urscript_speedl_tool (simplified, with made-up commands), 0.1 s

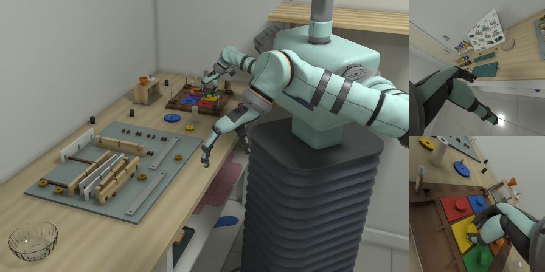R 35 788 1845, 4 100 3, -99 5 -14, 17, tips 12 23 104, 18 53 105, 4 51 105. L 54 466 776, 0 100 0, 91 0 42, 81, tips 13 10 103, 18 -89 104, 3 -90 105. Base. Camera 828, 1 48 88, 100 -2 0

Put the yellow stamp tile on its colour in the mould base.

right: speedl(in_tool([0.000, 0.000, 0.000, 0.00, 0.00, 0.00]), a=5)
right: rq_move(250)
right: set_thumb([0.008, 0.025, -0.006])
right: set_index([-0.007, -0.015, 0.003])
right: set_middle([0.000, 0.000, 0.000])
left: speedl(in_tool([0.000, 0.000, 0.000, 0.00, 0.00, 0.00]), a=5)
left: rq_move(0)
left: set_thumb([0.000, 0.000, 0.000])
left: set_index([0.000, 0.000, 0.000])
left: set_middle([0.000, 0.000, 0.000])
set_base([0.000, 0.000, 0.00])
